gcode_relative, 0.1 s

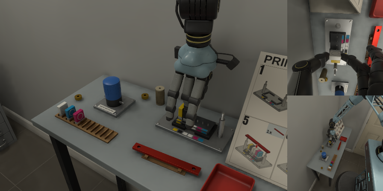R 558 -439 116, 6 -1 -100, -99 14 -6, 27, tips 0 -27 175, 30 96 176, 0 24 177, -30 95 176. Camera -22 -605 536, 71 42 -56, 47 -88 -6

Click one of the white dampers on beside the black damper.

G91 G1 X0.4 Y-0.1 Z-3.1 A0.0 B0.0 C0.0 S12.7
